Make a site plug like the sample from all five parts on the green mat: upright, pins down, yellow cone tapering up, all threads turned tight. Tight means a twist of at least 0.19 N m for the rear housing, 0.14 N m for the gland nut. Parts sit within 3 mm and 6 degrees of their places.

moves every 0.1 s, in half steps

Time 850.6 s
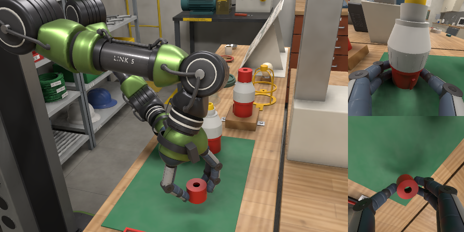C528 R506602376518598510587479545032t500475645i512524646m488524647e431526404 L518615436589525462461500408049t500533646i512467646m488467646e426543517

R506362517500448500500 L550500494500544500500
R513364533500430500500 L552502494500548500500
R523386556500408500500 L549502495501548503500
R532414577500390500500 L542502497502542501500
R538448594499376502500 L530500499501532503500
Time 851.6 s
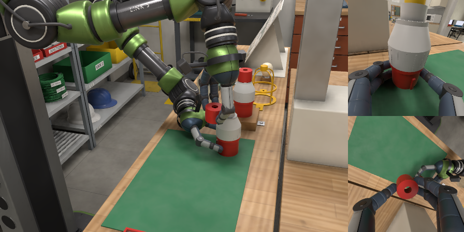C528 R519577407491598519463479591032t500475645i512524646m488524646e432528417 L529616434569526433430500428049t500533646i512467646m488467646e448538510

R547500611501368498500
R547498611501368498500
R544498607501374498500
R541498600501382498500
R533504581501406498500
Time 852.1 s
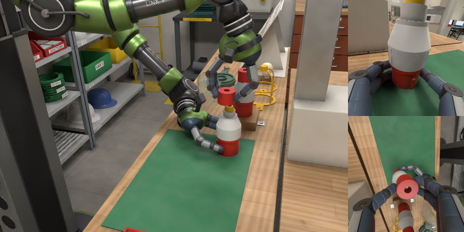C528 R529577428479598505407479529032t500475645i512524646m488524646e437524424 L529616434569526433430500428049t500533646i512467646m488467646e448538510

R521512556503436499500
R510518530503466499500
R501516513503484499500
R499510504
hold
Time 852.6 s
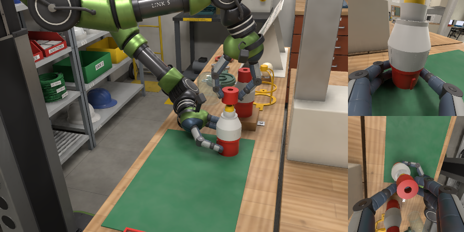C528 R531580433479598501402479508032t500475645i512524646m488524646e439522427 L529616434569526433431500428049t500533646i512467646m488467646e448538510

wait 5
R496498499
hold
hold
hold
R497510497
R498522495
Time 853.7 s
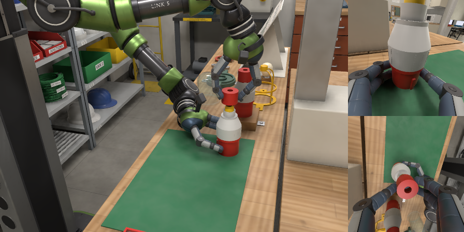C528 R531580433479598501402479508032t500475645i512524646m488524646e439522426 L529616434569526433431500428049t500533646i512467646m488467646e448538510

R498532495
R497534497
R496530499
R498524499
R497514501
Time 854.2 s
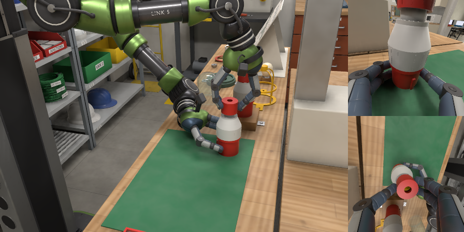C528 R531587433479598502403479508032t500475645i512524646m488524646e439522426 L529616434569526433431500428049t500533646i512467646m488467646e448538510

hold
hold
R496500499
hold
hold
R497500497500518500500t500518494i500485496m500485496
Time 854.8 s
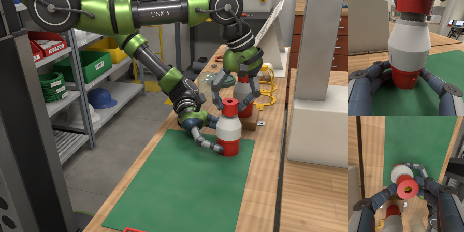C528 R531587433480598502402480508032t500475645i512524646m488524646e439522426 L529616434569526433431500428049t500533646i512467646m488467646e448538510

R497502497500542500500t500521492i500482494m500482494 L498498499500498500500
R495502496500580500500t500522492m500481494 L498498499500494500500
R493500495500612500500i500482494 L497498501500490500500
R492500493500636500500 L498498499500490500500
R492500493500648500500 L498500499500488500500
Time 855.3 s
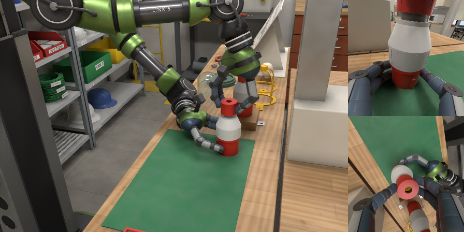C528 R530587432485598514427479565031t500476644i512524646m488524646e440521427 L529615434572526436434500425049t500533646i512467646m488467646e446539510

R492502493499650502500 L498500499500488500500
R493502495499650502500 L499500497500488500500
R493502497499650502500 L499500497500488500500
R493500497497650501500 L499500497500488500500
R490500498499652502500 L499500497498488499500
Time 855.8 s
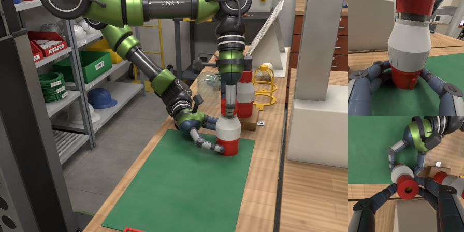C528 R530587432505598521519479596031t500476644i512524646m488524646e445516428 L528616434577526442440500420049t500533645i512467646m488467646e443540511

R489500500499652502500 L499498497498488499500
R491500501499650502500 L501498498500488500500
R493500502499650502500 L501498496500488500500
R493500502502650501500 L501500496500488500500
R494500504502650501500 L501500496500488500500
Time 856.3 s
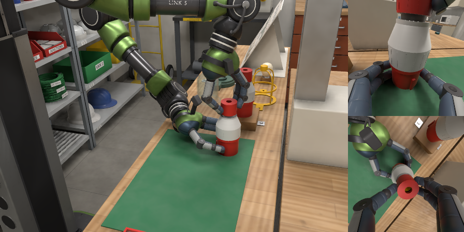C528 R529587433520598506593479531031t500476644i512524646m488524646e450511428 L528616434581526447446500416049t500533645i512467646m488467646e440541511

R496500505502650501500 L501500498501488498500
R498500506502652501500 L501500498500488500500
R500502504503652499500 L501500498500488500500
R502502505503652499500 L501500496500486500500
R503502503503652499500 L501500498500486500500
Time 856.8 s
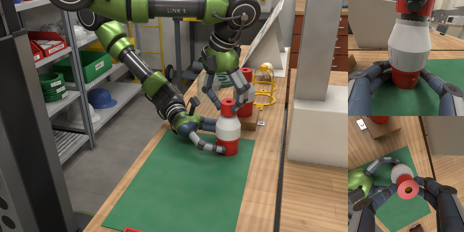C528 R529588433515598485574479436031t500476644i512524646m488524646e449512425 L528616434585526454452500412049t500533645i512467646m488467646e438541511

R503502503503652499500 L501500498500486500500
R506502502503652497500 L503498499498488499500
R506502502501652496500 L501498498498488499500
R507502498501652496500 L503498499498488499500
R507502498501652496500 L503498499500488500500
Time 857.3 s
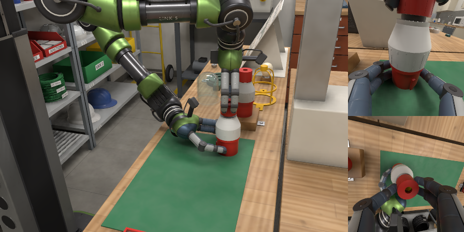C528 R530588434495598479481479404031t500476644i512524646m488524646e444518424 L528616434588526460459500409049t500533645i512467646m488467646e437541510

R506502496500652496500 L503498499500486500500
R506502496499650497500 L503498499500486500500
R504502495499644497500 L503500499500488500500
R504502495499630497500 L503500499500490500500
R504502495500592496500 L503500499500492500500
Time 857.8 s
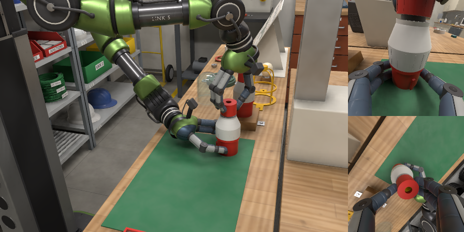C528 R530588433480598493409479463031t500476644i512524646m488524646e440521425 L528616434591526467466500406049t500533645i512467646m488467646e436541510

hold
R501500496499520497500
hold
hold
hold
R500502500498498499500t500511497i500490497m500490497
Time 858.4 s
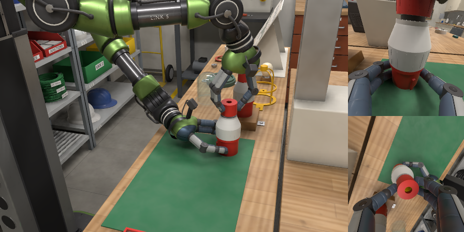C528 R531588433480598496405480477031t500476644i512524646m488524646e439522425 L528616434591526468467500406049t500533645i512467646m488467646e436541509

R498500499498494499500t500499500i500499500m500499500
R498500499498478499500t500498500i500501500m500501500 L502498501501500498500
R498500499500456500500t500498500i500503500m500503500 L502498501501502498500
R497500501500420500500t500497500i500504500m500504500 L502498501499504497500
R497500503500388500500t500493500i500509500m500509500 L502498501498508499500
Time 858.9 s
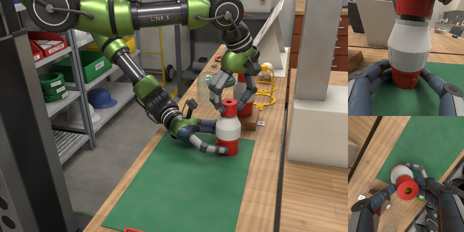C528 R530588433481598491411479459038t500472645i512527646m488527647e439522425 L528616434591526467466500406049t500533645i512467646m488467646e436541510

R496498505500364500500t500489501i500509500m500510500 L502498501500510500500
R495498507501354498500t500490501 L501498503500510500500
R494496504503350499500t500496501m500504500 L499498502500510500500
R492496503503350499500 L499498502501512498500
R493496502502350501500 L499498502501512498500
